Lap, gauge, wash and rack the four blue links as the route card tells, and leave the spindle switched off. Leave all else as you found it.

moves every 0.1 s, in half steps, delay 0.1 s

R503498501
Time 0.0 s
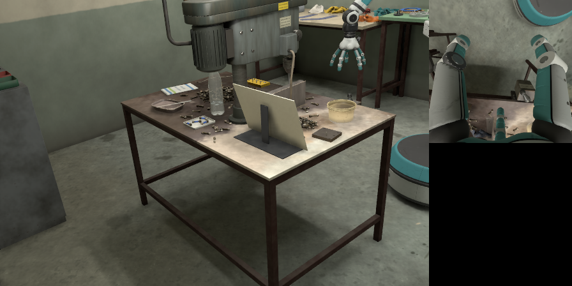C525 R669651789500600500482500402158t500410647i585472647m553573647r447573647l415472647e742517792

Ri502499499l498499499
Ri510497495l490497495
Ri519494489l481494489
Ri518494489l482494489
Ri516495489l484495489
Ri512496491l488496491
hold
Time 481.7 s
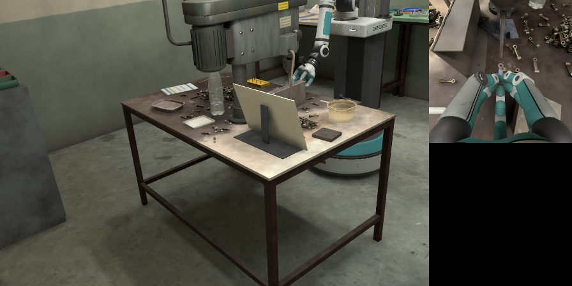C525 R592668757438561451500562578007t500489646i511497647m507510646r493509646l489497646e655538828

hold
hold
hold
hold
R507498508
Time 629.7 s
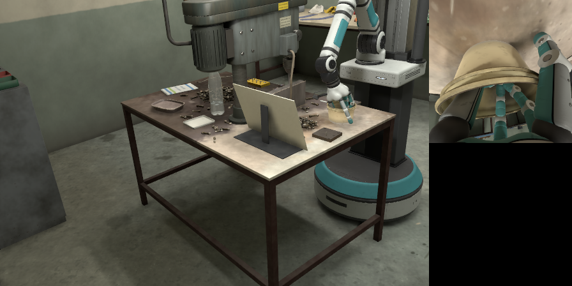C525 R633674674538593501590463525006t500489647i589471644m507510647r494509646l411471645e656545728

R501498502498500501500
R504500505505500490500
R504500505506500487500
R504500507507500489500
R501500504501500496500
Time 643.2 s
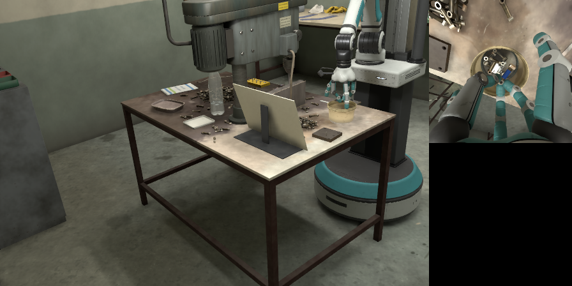C525 R628657675500600500598500521006t500489647i589471645m507510647r494509646l411471645e673533742

R505464564497538499500
R506460585497542499500
R502462599497540499500
R499470608497530499500
R493480610499518498500
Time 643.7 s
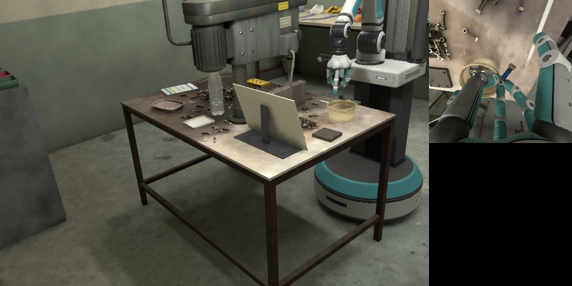C525 R629648696500600497599499486006t500489647i589471645m507510647r494509646l411471645e683529760

R492486613499510498500
R490490613499506498500
R486492613500504500500
R481496612502504499500
R477500611
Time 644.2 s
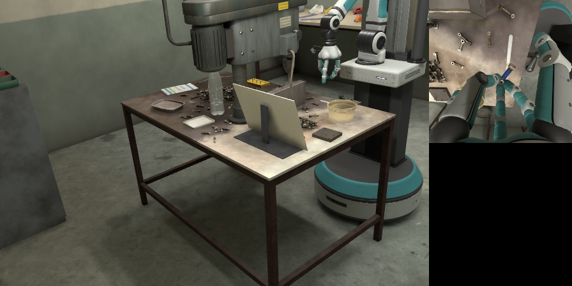C525 R627645724501600494597498478006t500489647i589471645m507510647r494509646l411471645e699529773

R472502611502500499500
R468506610502500499500
R463508608502502499500
R456510606502506499500
R450512602502510499500
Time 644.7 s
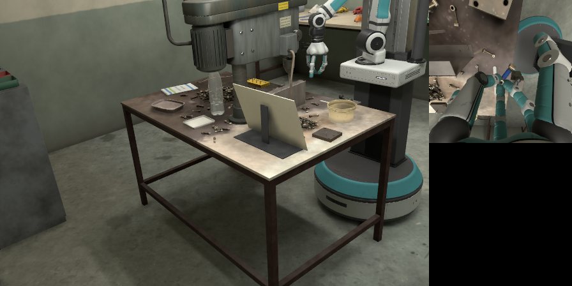C525 R618646756502600494597496475006t500489647i589471645m507510647r494509646l411471645e703529769

R442514596504518501500
R435518590504526501500
R427520584504534499500
R420520580504542499500
R417522579504546499500
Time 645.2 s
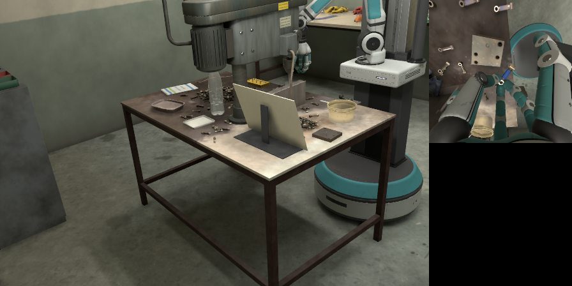C525 R601651781502600495587496452006t500489647i589471645m507510647r494509646l411471645e684528768

R417522579504546499500
R416522577504544501500
R416522575504542501500
R415524573504538501500
R415524573504534501500
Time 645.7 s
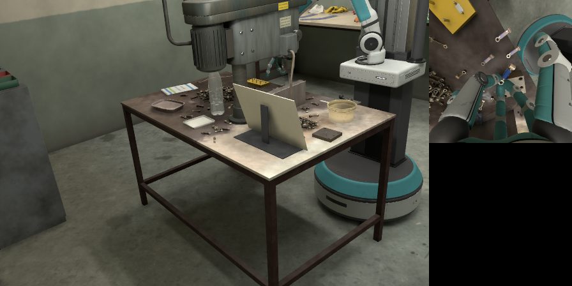C525 R578657802502600497560496420006t500489647i589471645m507510647r494509646l411471645e659534777

R414522571504532501500
R416522569503530503500
R426520561503526503500
R439516550503520501500
R457510536503514501500
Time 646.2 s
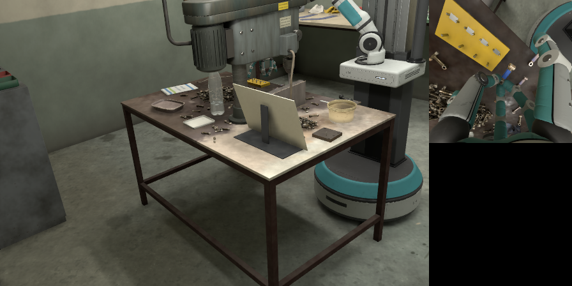C525 R556663820501600499535499406006t500489647i589471645m507510647r494509646l411471645e639547787

R474504522503510501500
R488500508
hold
R502498499501500502500
R502498499
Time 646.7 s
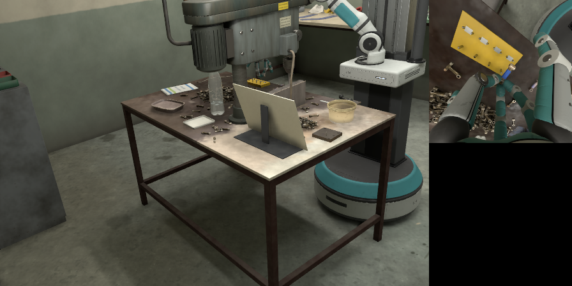C525 R551664824500600500529500404006t500489647i589471645m507510647r494509646l411471645e633552790

hold
hold
hold
hold
hold
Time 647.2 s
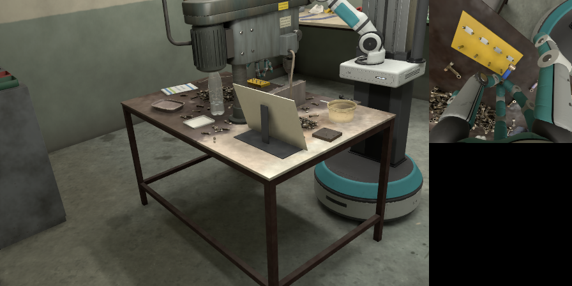C525 R551664824500600500529500404006t500489647i589471645m507510647r494509646l411471645e634552790

hold
hold
hold
hold
hold
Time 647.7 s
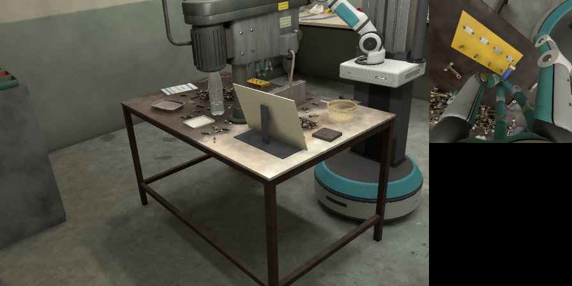C525 R551664824500600500529500404006t500489647i589471645m507510647r494509646l411471645e634552790

hold
hold
hold
hold
hold
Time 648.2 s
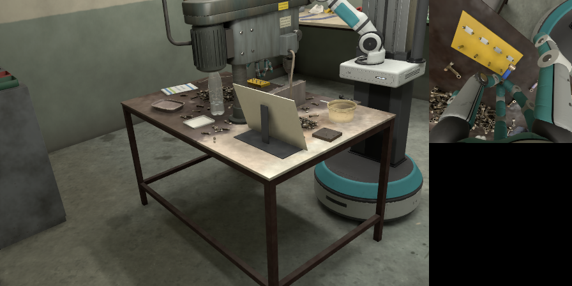C525 R551664824500600500529500404006t500489647i589471645m507510647r494509646l411471645e634552790

hold
hold
hold
hold
hold
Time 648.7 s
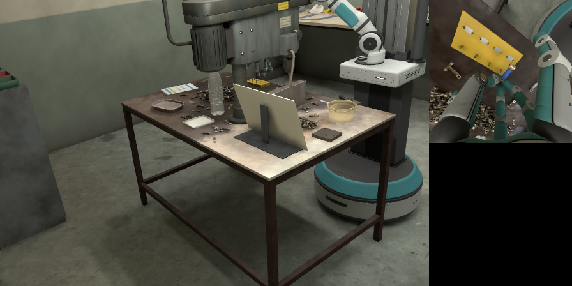C525 R551664824500600500529500404006t500489647i589471645m507510647r494509646l411471645e634552790

hold
hold
hold
hold
hold
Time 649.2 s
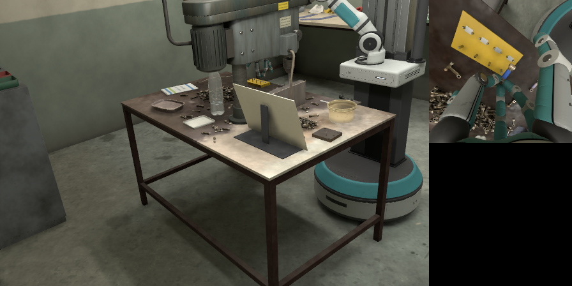C525 R551664824500600500529500404006t500489647i589471645m507510647r494509646l411471645e634552790

hold
hold
hold
hold
hold
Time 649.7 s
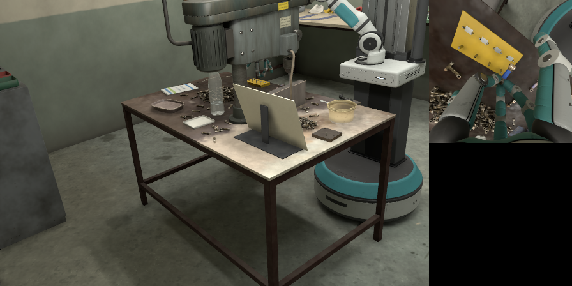C525 R551664824500600500529500404006t500489647i589471645m507510647r494509646l411471645e634552790

hold
hold
hold
R502510499502500495500
R502522499508500491500
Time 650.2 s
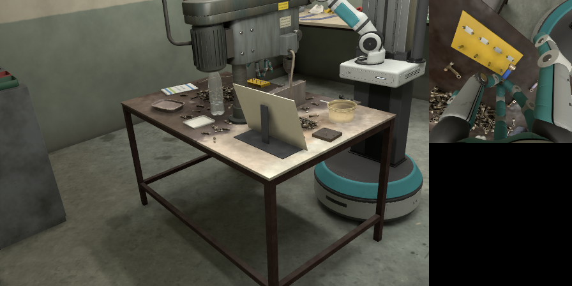C525 R551664824500600500529500404006t500489647i589471645m507510647r494509646l411471645e634552790

R501528497511500488500
R501524497509500489500
R501514497
R502502499502500499500
hold
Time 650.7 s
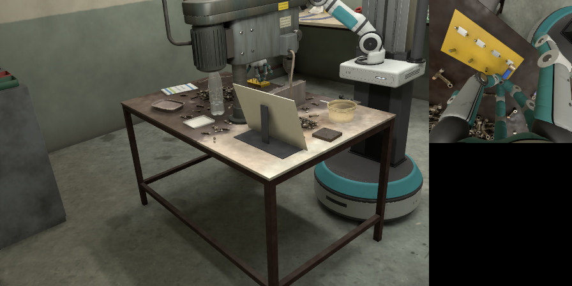C525 R551670824509599506529503404006t500489647i589471645m507510647r494509646l411471645e628557790

hold
hold
hold
R504498499
R503496497
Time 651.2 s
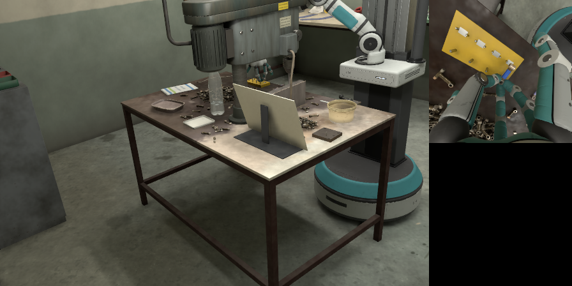C525 R551670824509599507529504404006t500489647i589471645m507510647r494509646l411471645e628557790

hold
hold
hold
hold
hold
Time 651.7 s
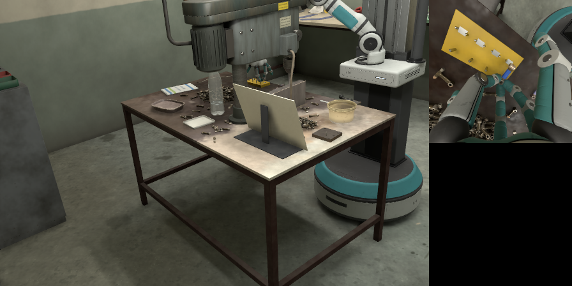C525 R551670824509599507529504404006t500489647i589471645m507510647r494509646l411471645e629557789

R503502501500498500500
R503508501
R503512501
R503516501
R503516501497500503500
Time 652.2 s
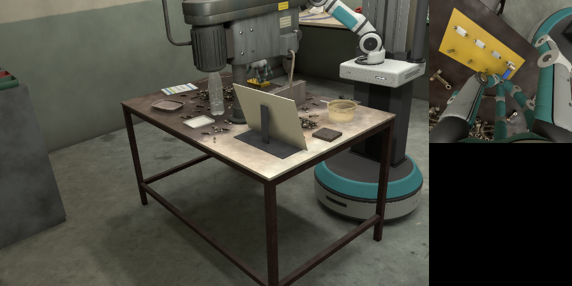C525 R551672824509599507530504405006t500489647i589471645m507510647r494509646l411471645e628557790

R504514501496500506500
R504508499498500505500
R504506499499500503500
hold
hold
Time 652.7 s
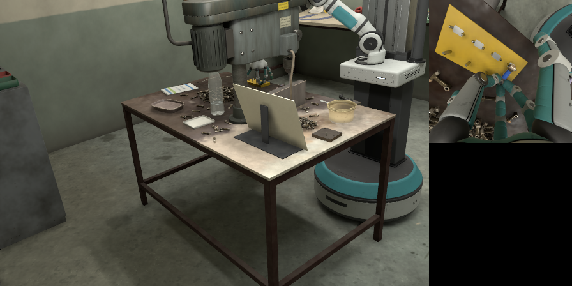C525 R551675824505600505530503405006t500489647i589471645m507510646r494509646l411471645e628558791

hold
hold
Rt500507496m496495497r503495497
Rt500501500m500499500r500499500
Rt500499500m500501500r500501500
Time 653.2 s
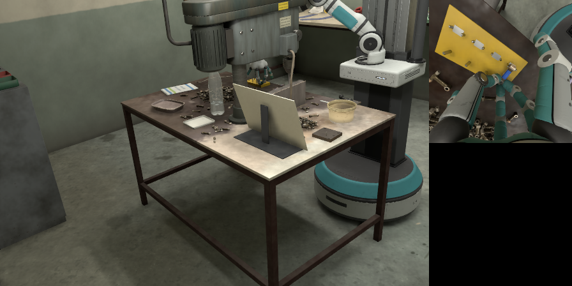C525 R551675824505600505530503405006t500489647i589471645m507510647r494509646l411471645e628558791

Rm501501500r500501500
Rt500498500m501501500r499501500
Rm501502500r499502500
Rt500493500i503499499m503505500r497505500l497499499
Rt500491501i511497494m504506501r495507501l489496494
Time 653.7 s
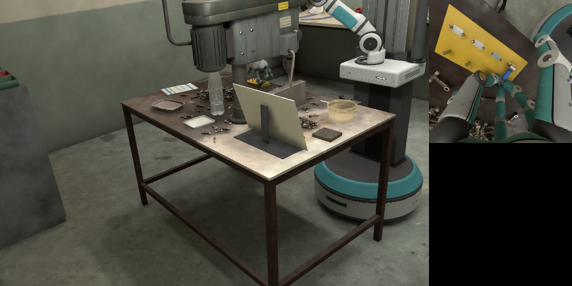C525 R551675824505600504530503405008t500488646i589471645m508510646r493509645l411471645e628558791

Rt500490501i517495490m505507501r494508502l483494490
Rt500491502i516495490m505507502r494508503l484495490
Ri513496491r494508503l487496490
Rt500497501i509497493m502503501r497505502l491498493
Rt500503499i503499497m499498499r500500501l496499497
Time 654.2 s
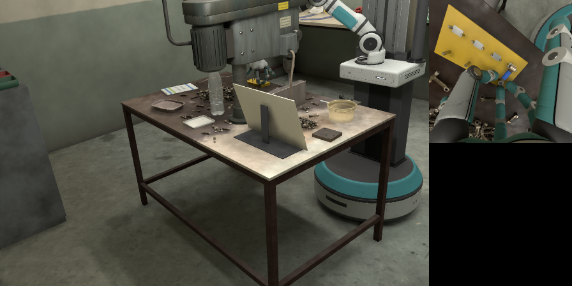C525 R551675824505600504530503405021t500480645i609465632m511515645r490514644l392465633e628558791

Rt500508497i498501502m496494498r503496499l504501504
Rt500511495i494502505m494492496r505494497l506502505
Ri494502505l507502506
Ri494502505r503496498l506502505
Rt500500501i494502505m500499500r499501501l506502505
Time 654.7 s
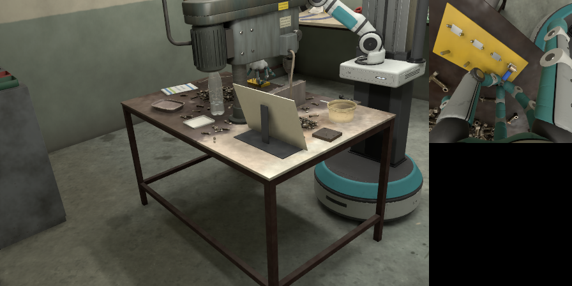C525 R551675824506600504530502405008t500488642i605466636m507511643r493510643l394466636e628558791

hold
hold
Rr499501501
Rt500499501m501500501r499502502
Rt500498501i501499499r498503502l499500499
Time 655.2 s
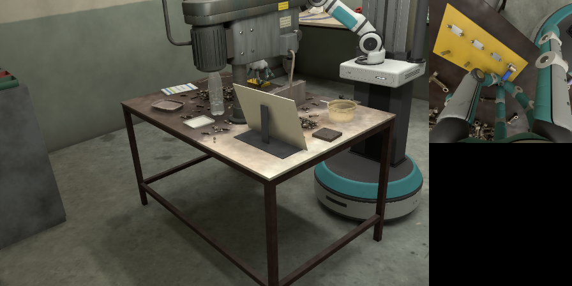C525 R551675824506600504530503405009t500488643i600468640m508511644r493510643l400467640e628558791

Ri503499498m502501501l498499498
Rt500498501i504499497m502501501r498504502l496499497
Rt500497502i504499497m503502502r497504503l498499498
Ri505498496m502503502r498503503l498499498
Rt500496502i506498495l498499498
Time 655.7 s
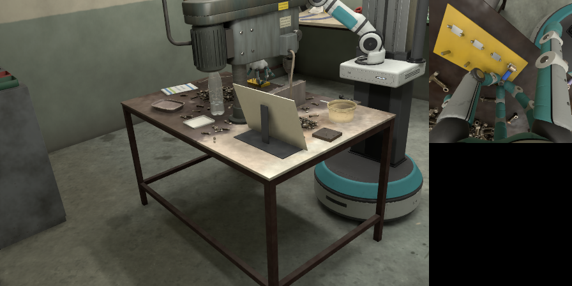C525 R551675824506600504530503405011t500486644i603467638m508511644r492511644l397467638e628558791

Ri506498495l496499497
Rt500496502i504499496m502503502r497504503l495499497
Ri504499496r497504502l495499496
Rl496499497
Ri505498496
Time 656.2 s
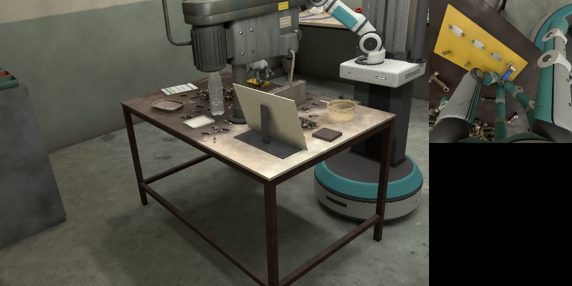C525 R551675824506600504530503405013t500485645i607465635m509512645r492511644l392465633e628558791

hold
Rl499499498
hold
hold
hold
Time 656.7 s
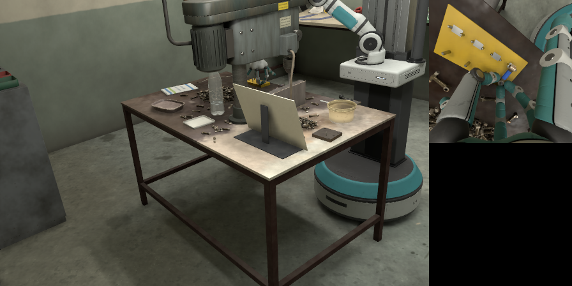C525 R551675824506600504530503405013t500485645i610464632m509512645r492511644l392465633e628558791

hold
hold
R502494499
R505484496
R518474490
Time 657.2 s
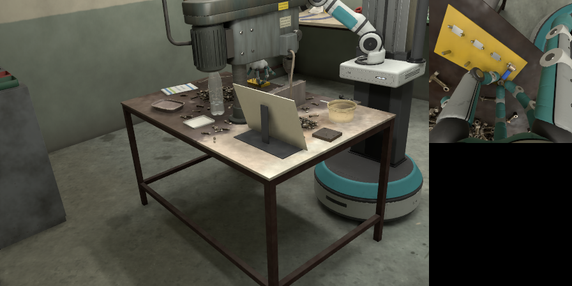C525 R551674824506600504530502405018t500483646i610464632m510514646r490513646l393465634e628558791

R534466482i504499496r499501501l496499497
R558474472
R579490465500498500500
R586504467l497499497
R582514474499498498500
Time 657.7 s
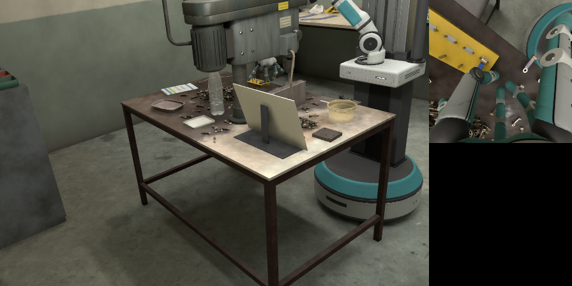C525 R563669818505600505531503405020t500482647i611464631m510514647r489515647l390464631e638548787

R564516484
R541510490
R520504495
hold
R502500499
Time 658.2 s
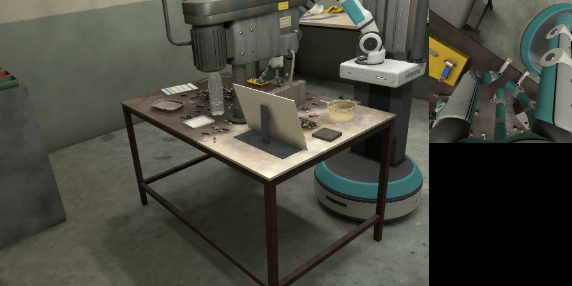C525 R578673814506600504531502405020t500482647i611464631m510514647r489515647l388463629e645542784

hold
hold
hold
hold
hold
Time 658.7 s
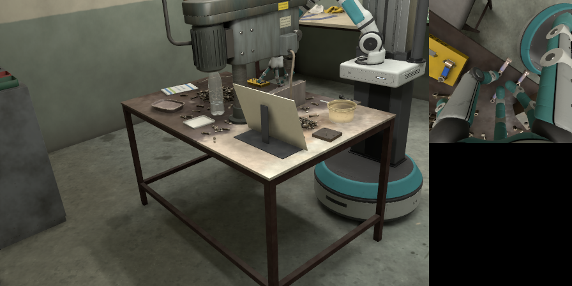C525 R578673814506600504531502405020t500482647i611464631m510514647r489515647l388463629e645542784

hold
hold
hold
hold
hold
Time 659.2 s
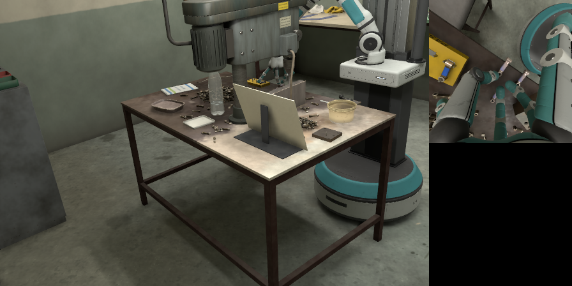C525 R578673814506600504531502405020t500482647i611464631m510514647r489515647l388463629e645542784

hold
hold
hold
hold
hold
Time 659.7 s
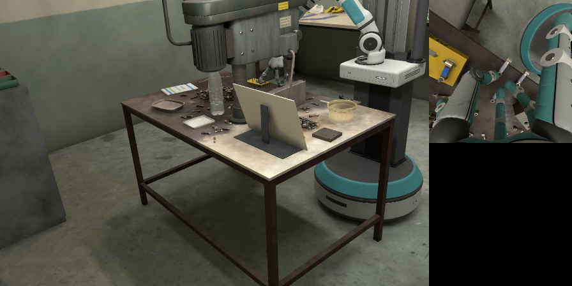C525 R578673814506600504531502405020t500482647i611464631m510514647r489515647l388463629e645542784

hold
hold
hold
hold
hold
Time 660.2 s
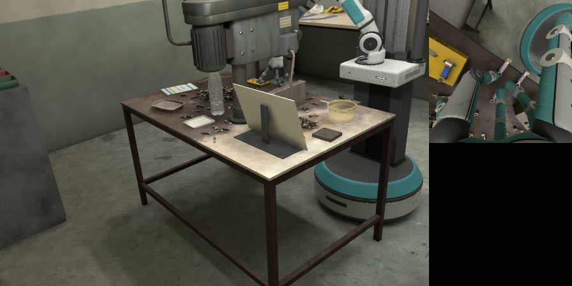C525 R578673814506600504531502405020t500482647i611464631m510514647r489515647l388463629e645542784

hold
hold
hold
hold
hold
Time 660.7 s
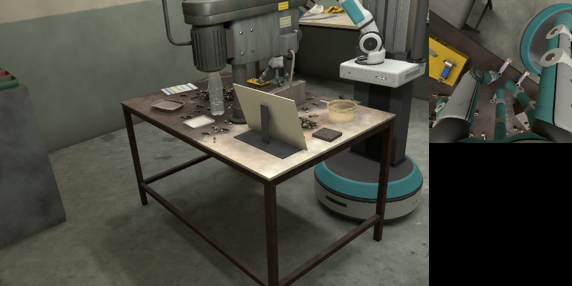C525 R578673814506600504531502405020t500482647i611464631m510514647r489515647l388463629e645542784

hold
hold
hold
hold
hold
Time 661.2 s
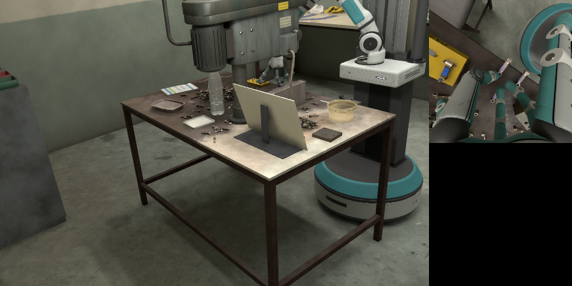C525 R578673814506600504531502405020t500482647i611464631m510514647r489515647l388463629e645542784

R501506504500496500500
R503514508498492501500
R503522508499492503500
R503524508499494503500
R501520504
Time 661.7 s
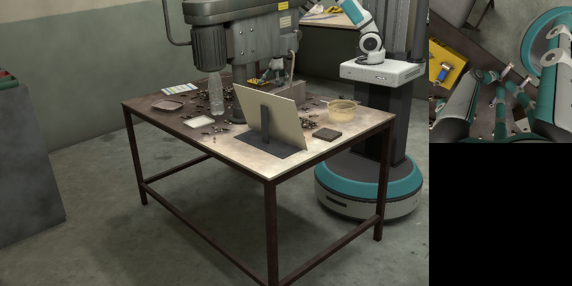C525 R578677816505600504536502407020t500482647i611464631m510514647r489515647l388463629e644543786

R503514501500498500500
R502506499
Rr499501501
Rt500503500i502499498m498497500r501499501
Rt500505500m497496500r502497501
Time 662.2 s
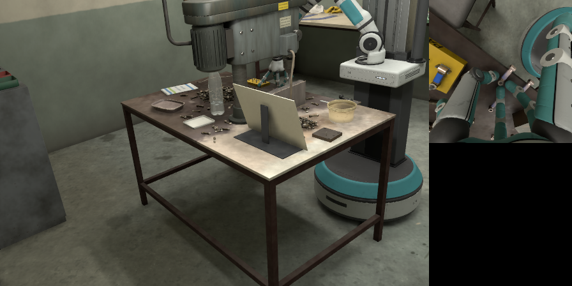C525 R578679816505600504537501407019t500482647i611464631m510514647r490514646l388463629e642545787

hold
Rt500505500m497496500r502497501
Rt500505500m497496500r502497501
Rt500499500m498498500r500500501
Rt500504497i501500499m498497497r502498498l501500501
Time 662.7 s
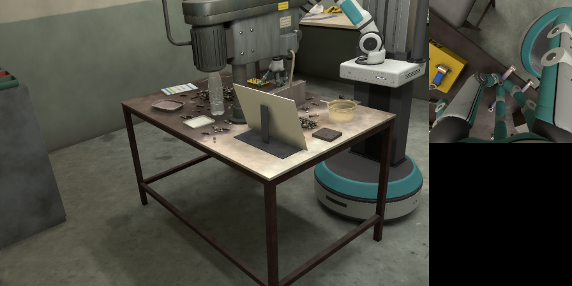C525 R578678816505600503537501407009t500488648i611464631m507510647r493510647l388463629e642544787

Rt500508495i498501501m496494495r504495496l505502504
Rt500512493i495502504m495493494r506494495l506502505
Ri494502505r505494496l506502505
Ri495502504l506502505
Ri497501502l506502505
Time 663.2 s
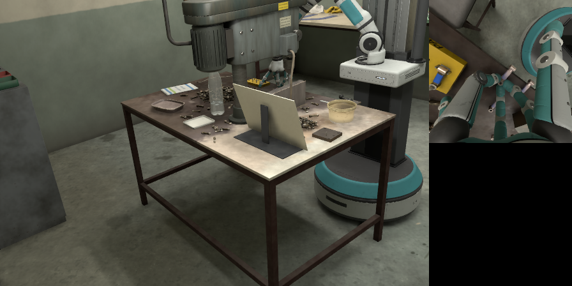C525 R578679816505600504537502407007t500489646i603467638m507509646r494509645l394465634e642545787

Rl506502504
Rl506502504
Ri502499499l506502504
Rl507502504
Rl506502504
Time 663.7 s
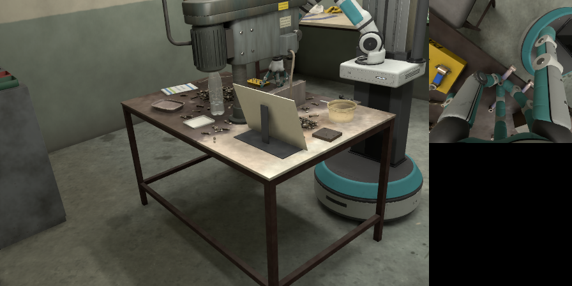C525 R578679816505600504537502407007t500489646i598468641m507509646r494509645l402468641e642545787

hold
Rl504501502
Rl502501501
hold
hold
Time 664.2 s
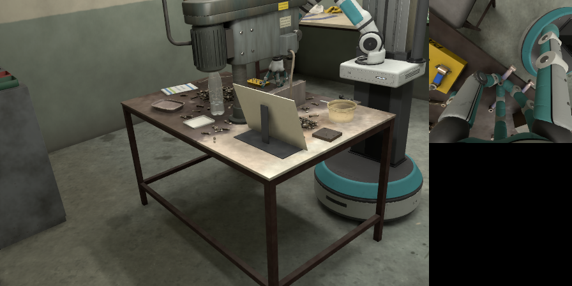C525 R578679816504600504537502407007t500489646i600467640m507509646r494509645l407470644e642545787

hold
hold
hold
hold
hold
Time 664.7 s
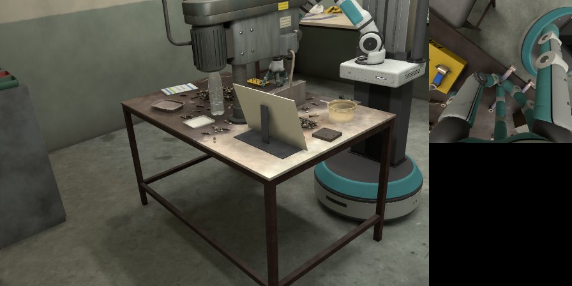C525 R578679816504600504537502407007t500489646i600467640m507509646r494509645l407470644e642545787

R502478499
R503456497
R509458490500496500500t500509495i499500500r504493495l502501501
R519474481498492501500
R533474466496486501500i498501501
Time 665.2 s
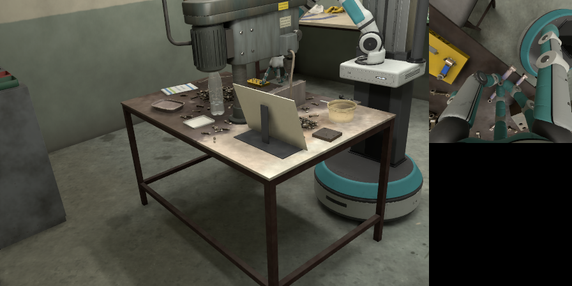C525 R580672815505600503539501408007t500489646i599468641m507509646r493509646l408470644e646542785

R545466451496480501500i496502503m495493496l501500500
R557456438496474501500i495502503l501500500
R564452428496466499500
R567452422494460500500i499500500l501500500
R565454419494456500500i499500500
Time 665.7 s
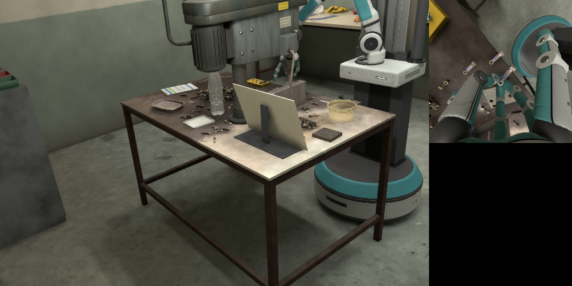C525 R594661799503600501561499421007t500489646i593470644m507509646r493509645l410471645e663533776

R564456415496448499500i498501501
R563460413496442501500
R558464410496440501500i497501501
R555468407497442499500
R549474403497448499500
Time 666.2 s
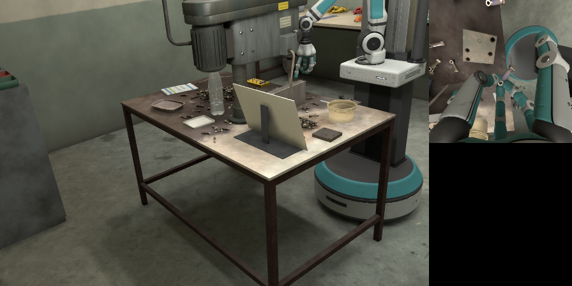C525 R611650775501600500592498461007t500489646i591471645m507509646r493509645l411471645e689528767

R542480399497454499500
R536484395498460501500
R530488390498464501500
R524494390498468501500
R515498389498474501500
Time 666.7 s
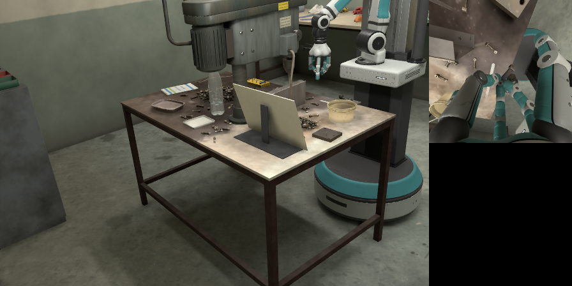C525 R621646749501600500600499498007t500489646i590471645m507509646r493509645l411471645e703529771

R504502389497480499500
R494506388497484499500
R485510387497488499500
R480512386496492501500
R477514388496494501500
